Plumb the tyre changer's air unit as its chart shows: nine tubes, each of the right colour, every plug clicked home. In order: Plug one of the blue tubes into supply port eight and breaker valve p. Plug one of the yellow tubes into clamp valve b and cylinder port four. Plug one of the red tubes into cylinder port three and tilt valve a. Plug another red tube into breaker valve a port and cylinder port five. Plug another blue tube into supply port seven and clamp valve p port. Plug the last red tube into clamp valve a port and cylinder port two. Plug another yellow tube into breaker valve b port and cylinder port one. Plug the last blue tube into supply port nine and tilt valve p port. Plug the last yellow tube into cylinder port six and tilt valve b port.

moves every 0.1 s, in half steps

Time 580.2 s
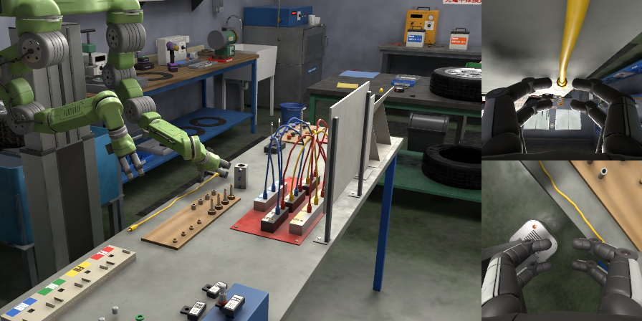C520 R413653637526596511539500408028t518479631i518522631m482522630r482478630e325608651 L478678716535561571410500544026t518521631i518479630m482479631r482521630e403618722

hold
Li500505500m500505500r500495500
Lt500497500i500505500m500505500r500495500
Li500505500m500505500r500495500
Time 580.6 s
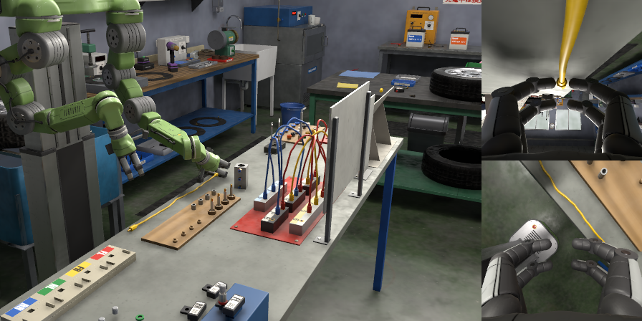C520 R413653637526596511539500408028t518479631i518522631m482522630r482478630e325608651 L478678716535562571410500544016t518517631i518485630m482485631r482516630e402618722

Lt500497500i500505500m500505500r500495500
Lt500497500i500505500m500505500r500495500
Lt500501500i500499500m500505500r500495500
Lm500505500r500495500
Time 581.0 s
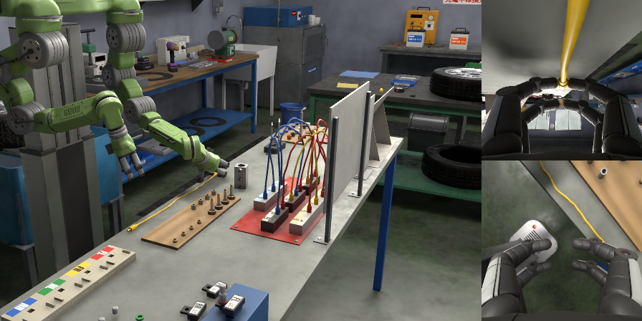C520 R413653637526596511539500408028t518479631i518522631m482522630r482478630e325608651 L478678716535562571410500544012t518515631i518487631m482490631r482510630e402618722

Lm500505500r500495500
Lt500499500i500501500m500502500r500498500
Lt500492496i500512494m500510493r500490493
Lt500484491i500522486m500520484r500481485
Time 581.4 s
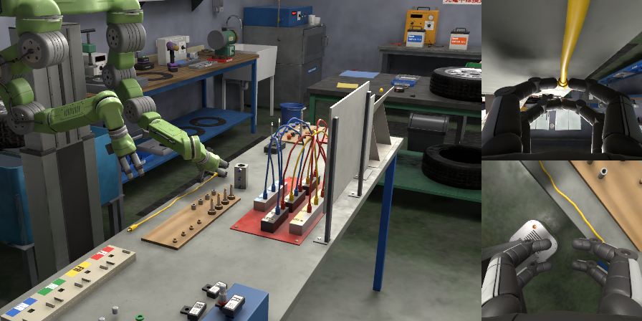C520 R413653637526596511539500408028t518479631i518522631m482522630r482478630e325608651 L478678716535562571410500544011t518515630i518487630m482494631r482507630e402618722

R500500502 L500496500t500483489i500525482m500523481r500478481
R506500512500500498500 L500478500500502500500t500487492i500519487m500517487r500483488
R512502521501498496500 L502456502t500491495i500514492m500512492r500489493
R521502535501498494500 L511428505502504498500t500492495m500511493
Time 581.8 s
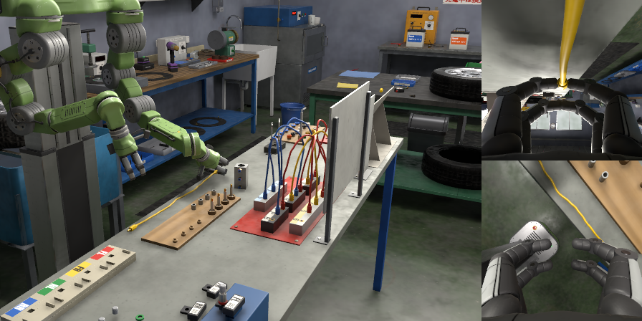C520 R415653639527596511540500408028t518479631i518522631m482522630r482478630e325608650 L479673716536562570411500545009t518513630i518488630m482495629r482506629e402617723

R527504545503496495500 L521410509505508497500i500513492
R530504548504496493500 L528404510507512495500t500490494i500516490m500513491r500487491
R530504550504496493500 L534406514510514494500t500488493i500519488m500516488r500484489
R530504550504496493500 L538406515510514494500t500486491i500522485m500519485r500481486
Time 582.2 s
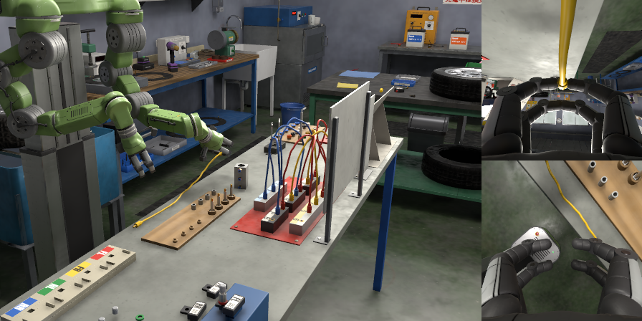C520 R421654649530594514542500409028t518479631i518522631m482522630r482478630e327609646 L485654718543558569415500552009t519513630i518488630m482495629r482506629e400614725

R530506550504496493500 L540406513510516494500t500484490i500524483m500521483r500479484
R530506548504496493500 L540408513510516492500t500483488i500526480m500523481r500477482
R530504548504496493500 L540408515510516492500t500482487i500527478m500524479r500476480
R530504550504496493500 L540408515510518492500
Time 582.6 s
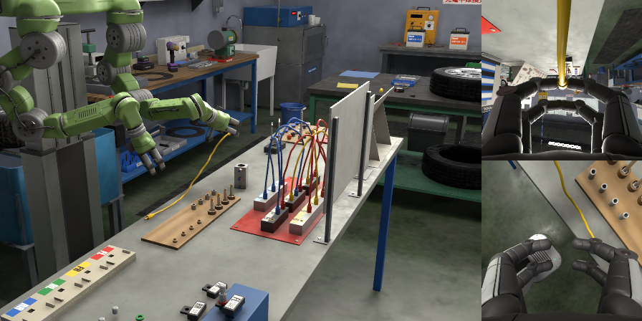C520 R428655660534592517545500410028t518479631i518522631m482522630r482478630e331611643 L494634721554551567422501562009t519513630i518488630m482495629r482505628e400611726

R530504550504496493500 L540408515510518492500t499483489i500526481m500522482r500478483
R530504550504496493500 L538408515510520492500t499483488i500526480m500523481r500477482
R528504549504496493500 L538406515508522492500t499483489i500526481
R528504549504494493500 L536406514508522492500t501483488i500527480
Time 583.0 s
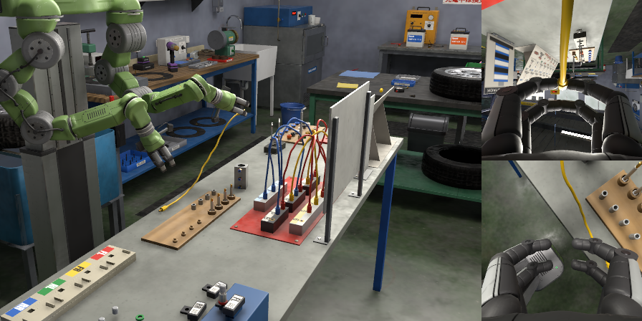C520 R435657671538590520547500412028t518479631i518522631m482522630r482478630e337613642 L503614724565544562432500573009t518513630i518488630m482495629r482505628e401609726

R528504547504494493500 L536406514506524491500t501482487i500528478m500524479r500476480
R528504547506494493500 L534406512507526489500
R528504549506494493500 L534406514507526489500
R528504549504494493500 L532406513507528489500
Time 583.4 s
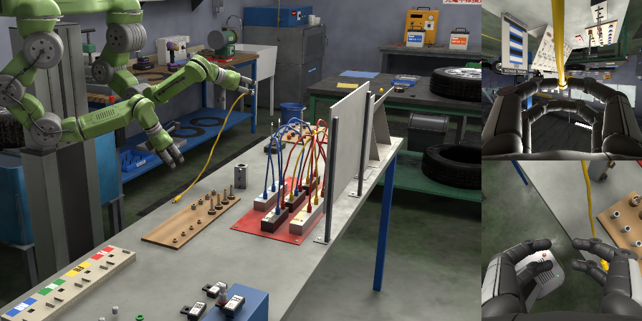C520 R442658681541588524551500414028t518479631i518522631m482522630r482478630e343615643 L511594726578537550446500584009t520513630i518488630m482495629r482505628e402606727

R528504549504494493500 L532406513506528491500
R526504547506494493500 L528408512504526491500
R523504542506494493500 L526414512504522491500
R520502537503496495500 L521424509502520492500
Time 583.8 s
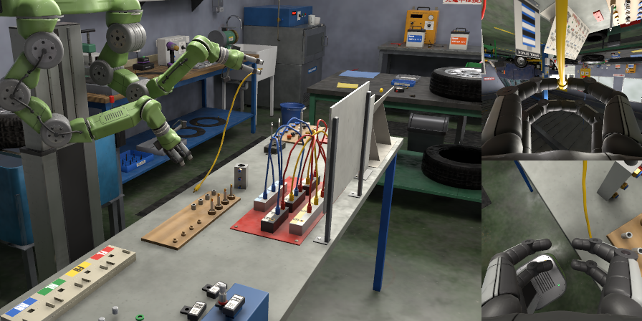C520 R448659691544585529555500416028t518479631i518522631m482522630r482478630e349617645 L519575728588530536462500593009t520513630i518488630m482495629r482505628e405602727

R517502533503496497500 L517434508501516494500t499483489i500526481m500522482r500478483
R514502528503496497500 L511444507501512494500t499485490i501523483m500520484r500480485
R511502523503496497500 L507450504501510496500t499489493i501518488m500515489r500485490
R508500518503498497500 L504460501500506498500t499492495i501513492m500511493r500490494
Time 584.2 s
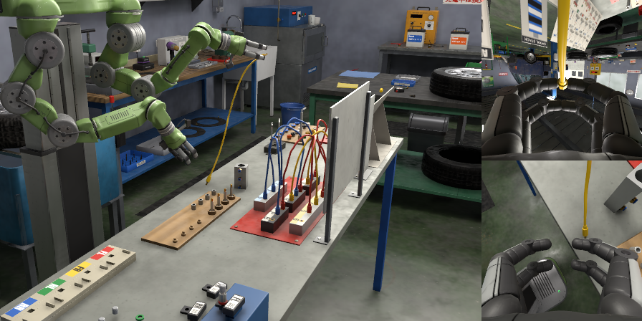C520 R452659697545584531557500418028t518479631i518522631m482522630r482478630e354617647 L522564729592527528471500596009t519513630i518488630m482495629r482505628e409598727

R507500514501498496500 L500466502500504498500i501513492
R504500509 L498476500i501513492
R503498507 L496484499
L496490499
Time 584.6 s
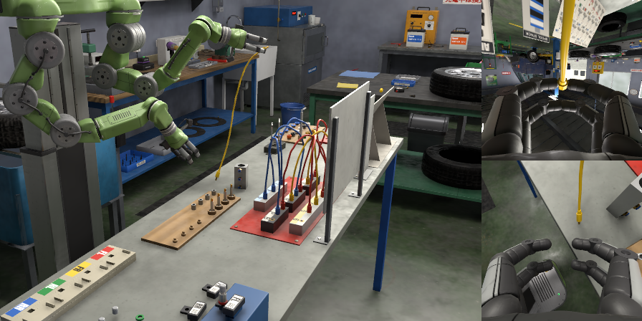C520 R453660700546583532558500418028t518479631i518522631m482522630r482478630e355617648 L523557730593526526473500596009t518513630i518488630m482495629r482506629e412596727

hold
hold
Re504546501 Le546542488
Re504546501
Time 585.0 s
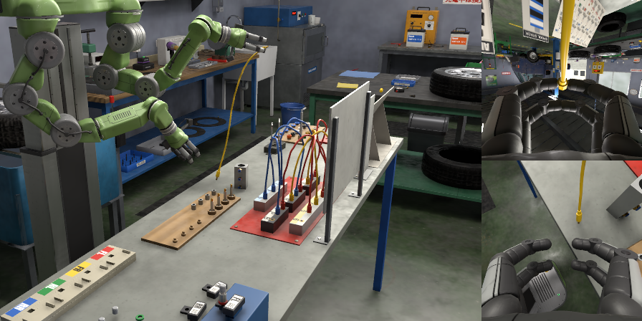C520 R453659700546583532558499418028t518479631i518522631m482522630r482478630e355617648 L522557730593526526473500596009t518513630i518488630m482495629r482506629e415599726

Lt500491495i501515491m500512492r500488493
Li501514492r500489493
Re504546501 Lt500492495m500511493
Re503546503
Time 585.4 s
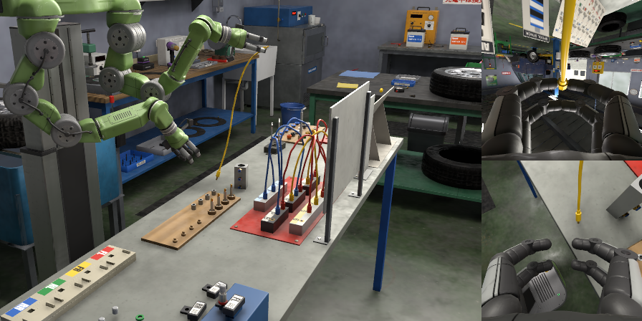C520 R454660700546583532558500418028t518479631i518522631m482522630r482478630e355617648 L523557730593526526473500596009t518513630i518488630m482495629r482506629e418601726

R494498499 L494496501
L494496499
R496498499
hold
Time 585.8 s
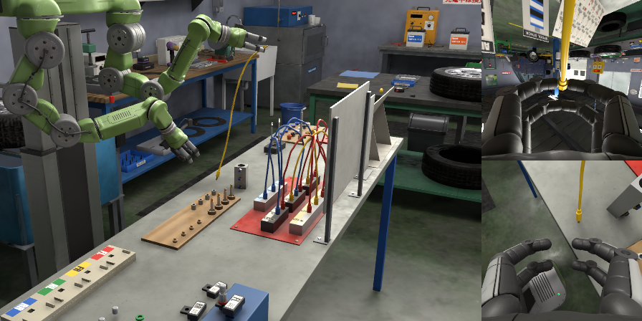C520 R453659700546583532558500418028t518479631i518522631m482522630r482478630e355617648 L522557730593526526473500596009t518513630i518488630m482495629r482506629e418601726

hold
hold
R507506495499494504500
R519514490494488509500
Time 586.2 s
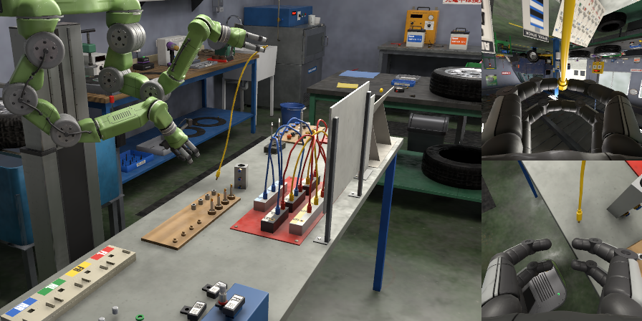C520 R453660700546583532558500419028t518479631i518522631m482522630r482478630e356617648 L522557730593526526473500596009t518513630i518488630m482495629r482506629e418601726

R531524482488484516500
R540530478483478519500 L498500500
R544532475483476521500
R544534477482476518500
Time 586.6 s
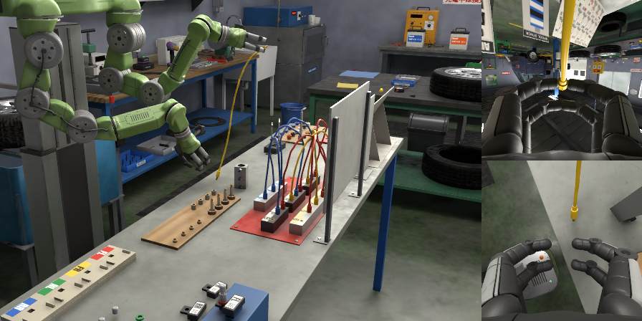C520 R462667696529591529570500429028t518479631i518522631m482522630r482478630e371614652 L522557730593526526473500596009t518513630i518488630m482495629r482506629e417601726

R545536483482478516500
R546540496482480515500
R547538521488488508500
R541534544
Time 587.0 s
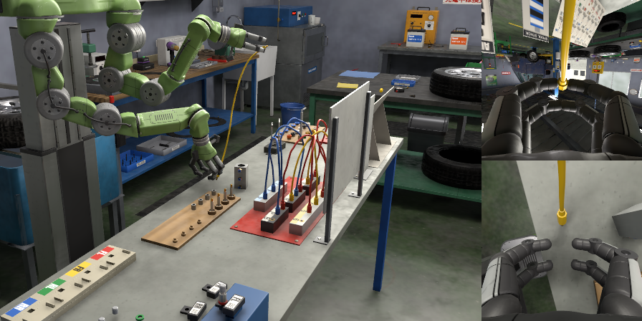C520 R472676695515597521580501439028t518479631i518522631m482522630r482478630e389609658 L522557730593526526473500596009t518513630i518488630m482495629r482506629e417601726

R528520541
R515504524
R504498511
hold
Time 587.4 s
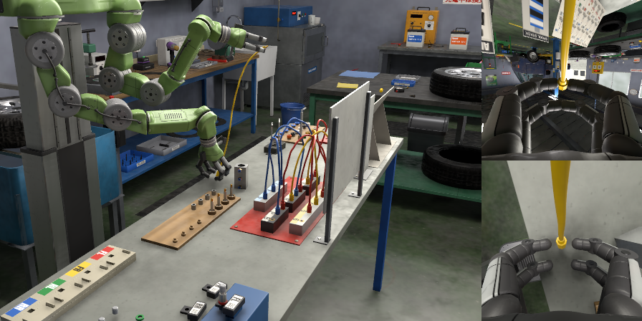C520 R476678701515597520580500439028t518479631i518522631m482522630r482478630e395607662 L522557730593526526473500596009t518513630i518488630m482495629r482506629e417601726

hold
hold
hold
hold
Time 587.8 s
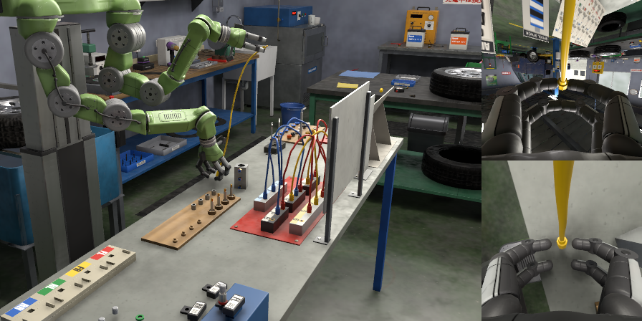C520 R476678701516597521579500439028t518479631i518522631m482522630r482478630e394607662 L522557730593526526473500596009t518513630i518488630m482495629r482506629e417601726

R500498500
R500500498
hold
hold
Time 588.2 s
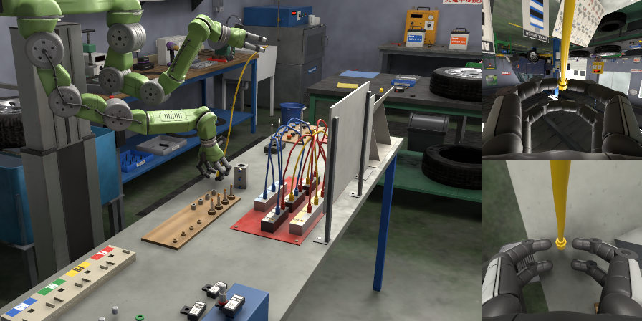C520 R477679701516597520579500439028t518479631i518522631m482522630r482478630e395607662 L522557730593526526473500596009t518513630i518488630m482495629r482506629e417601726

hold
Rt500502499i500498500m500498500r500502500
Rt500505499i500495500m500495500r500505500
Rt500504500
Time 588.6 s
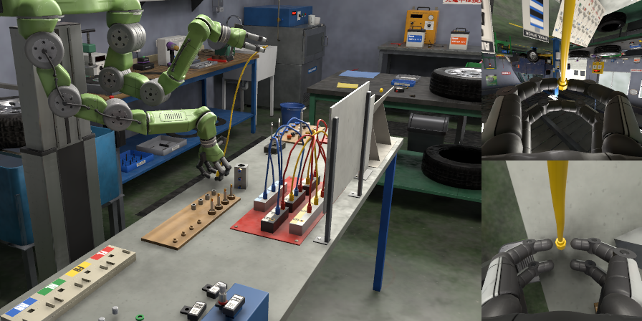C520 R477678701516597521579500439022t518482630i518519631m482519630r482481630e395607662 L522557730593526526473500596009t518513630i518488630m482495629r482506629e417601726

Rt500503500i500495500m500495500r500504500
Rt500502500i500495500m500495500r500504500
Rt500503500i500495500m500495500r500504500
Rt500503500i500495500m500495500r500504500
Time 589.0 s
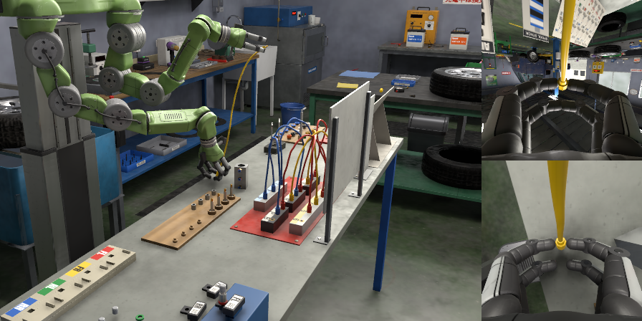C520 R477678701516597521579500439015t518484630i518514631m482514631r482485630e395607662 L522557730593526526473500596009t518513630i518488630m482495629r482506629e417601726

Rt500503500i500495500m500495500r500504500
Rt500499500i500500499m500495500r500504500 Lt501492495i499514492
Ri500500499m500495500r500504500 Li499514492
Rm500495500r500505500 Li499514492
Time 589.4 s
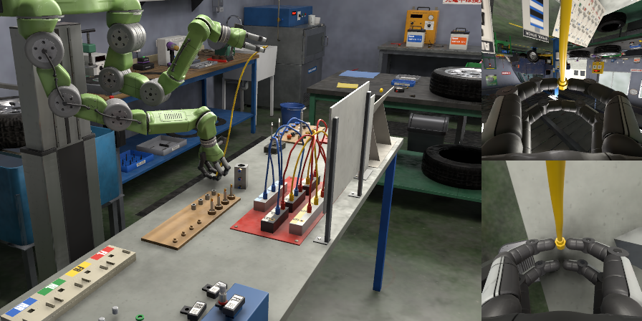C520 R477678701516597521579500439014t518484631i518513631m482508631r482490630e395607662 L522557730593526526473500596009t519513630i518488630m482495629r482506629e417601726

Rm500495500 Li499513492
Rm500497500r500505500 Li499513492
Rt500504498i500496498m500496497r500503498 Li499513492
Rt500512494i500485491m500486489r500514490 Li499514492
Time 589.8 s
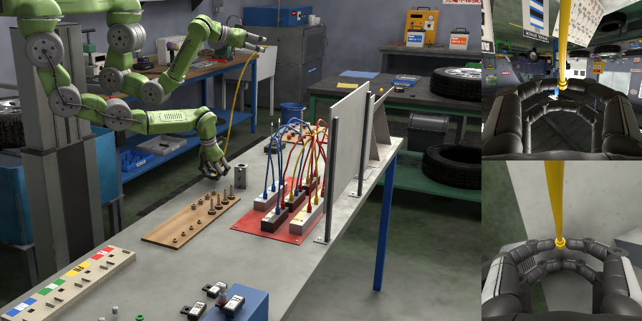C520 R477678701516597521579500439012t518485630i518513630m482505631r482493630e395607662 L522557730593526526473500596009t519513630i518488630m482495629r482506629e417601726

Rt500518489i500475483m500476480r500523481 Li499514492
Rt500519487i500473479m500474477r500526478
Rt500519487i500471478m500473477r500527478
Rt500520487m500474478r500526479
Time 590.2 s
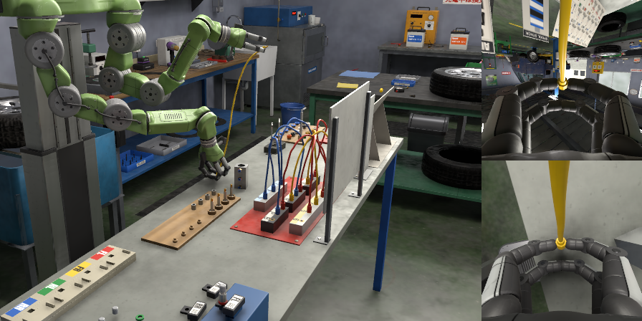C520 R477679701516597521579500439010t518487630i518512630m482504629r482494629e395607662 L522557730593526526473500596009t519513630i518488630m482495629r482506629e417601726

hold
Ri500471477
hold
hold
hold
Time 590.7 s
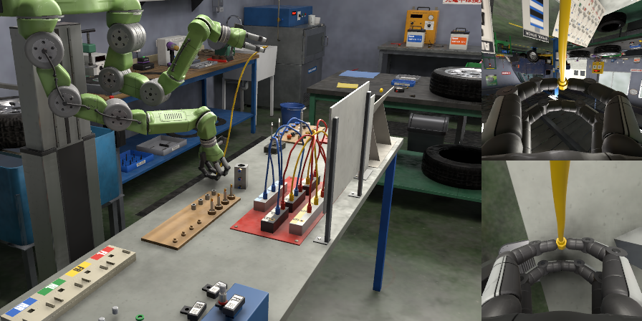C520 R477678701516597521579500439009t517488630i518513631m482504629r482494629e395607662 L522557730593526526473500596009t519513630i518488630m482495629r482506629e417601726

R498492500 L502504492499494504500
R498486500 L505512485498486510500
R497478497i500470476 L512518476495478515500
R495474495500502500500 L515524469492472519500
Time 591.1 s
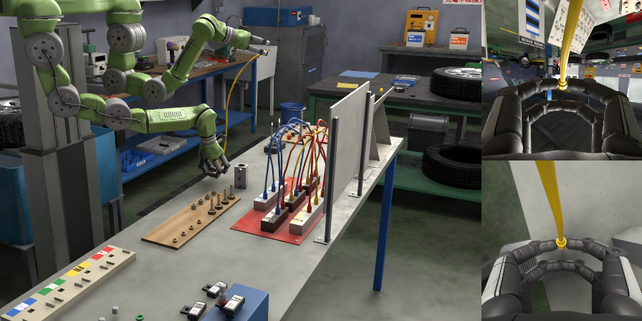C520 R477675701516597520579500439009t517488630i518513631m482504629r482494629e394607662 L525561727587534536462500592009t519513630i518488630m482495629r482506629e421598722

R495470493500504500500 L516528465489470520500
R494470490500504502500 L516528467489468520500t500491495i499515491m500512492r500488493
R490472488500504502500 L515528469487468520500t499489493i499518488m500515489r500485490
R489474485500506500500 L515528469485470519500t499487492i499520486m500517487r500483488
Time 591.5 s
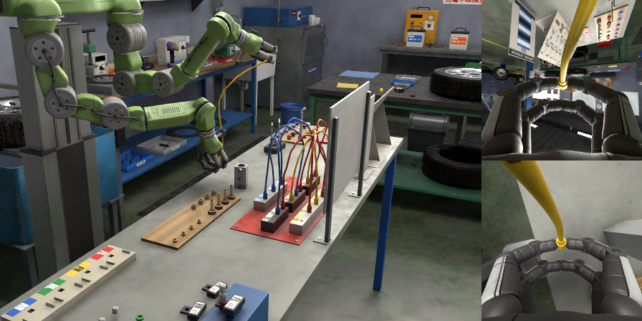C520 R476670699516597520577500437009t517488630i518513631m482504629r482494629e393605661 L528568720570550551441500581009t518513630i518488630m482495629r482506629e431589714

R487478483500508500500 L513528470485470519500t500485490i499523483m500520484r500480485
R489478483500508502500 L513528470483470519500t501483489i499525481m500522482r500478483
R488480481498508502500 L513528468482470516500t501482487i499527478m500524479r500476480
R488480479498508502500 L515528469482470515500t499482487
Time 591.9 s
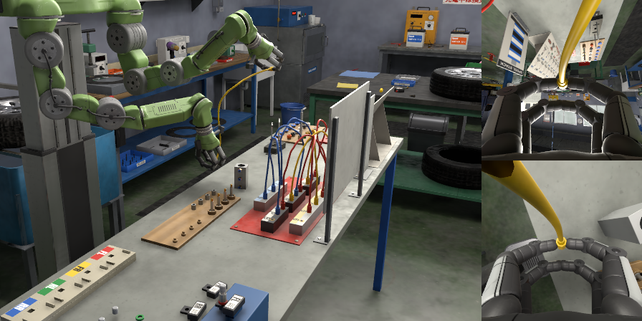C520 R474665695517597518573500432009t517488631i518513631m482504629r482494629e390605659 L532575714550564558424500565009t520513630i518488630m482495629r482505628e441578707

R488480479500510502500i499470475 L513530470482470515500
R488482479500510502500 L513530470480470514500
R484484478498510502500 L513528470479470512500
R484484478498510500500 L511528470477470509500e546442488
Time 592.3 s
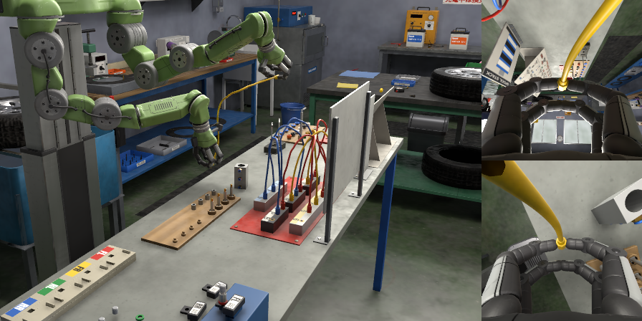C520 R471662690517597516568500427009t517488631i518513631m482504629r482494629e387605657 L535582708530576558411500546009t517513630i518488630m482495629r482505628e450565703

R486484479500510500500e490506492 L511528470477470509500e546454488
R486486479500510502500i499470475e497512495 L509530469478470507500e547458490
R484488478499510504500i499470475e501512496 L508532471476470507500e543464493
R487484477498510502500i499470475e501504496 L508528471476470505500e540466497
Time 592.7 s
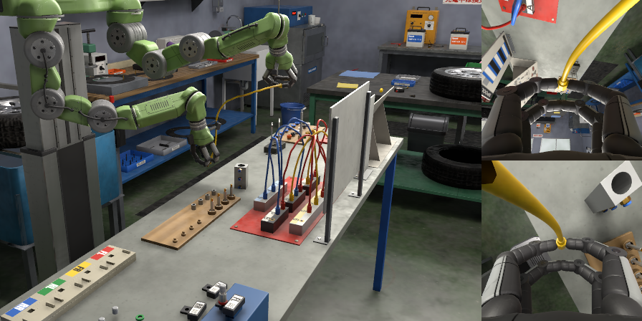C520 R469659686517597515562501422009t517488631i518513631m482504629r482494629e384607655 L537589701513586549403500525009t517513630i518488630m482495629r482505628e459555701

R486488479498510502500i499470475e498504498 L504528472477468503500e535476500
R486488479500510500500i498470475e498504498 L497528475475468503500e528484502
R485488476500510500500i498470475e497504495 L495528476475470501500e521488509
R485486476498508500500i498470475e497504495 L493528478476470499500e514496511
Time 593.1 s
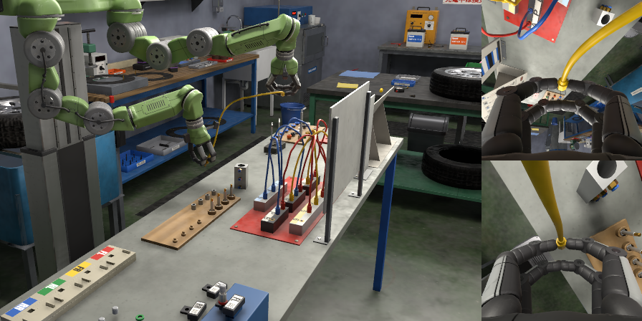C520 R467657681518598513556500417009t517488631i518513631m482504629r482494629e382608654 L537596695501593536400500502009t517513630i518488630m482495629r482505628e466551702

R487486477498510502500i498470475e498504498 L488528481476468499500t502482487i499528478e508510512
R489486477500510502500i498470475e492472492 L483530484476468499500t502483488i499526480m500523481r500478482e503524515
R489486477500510502500t502519487i498470475 L479528485478468497500t501486491i498522485m500519486r500482487
R489486477500510500500i498470475 L474528486479468495500t499484489i499524482m500521483r500479484
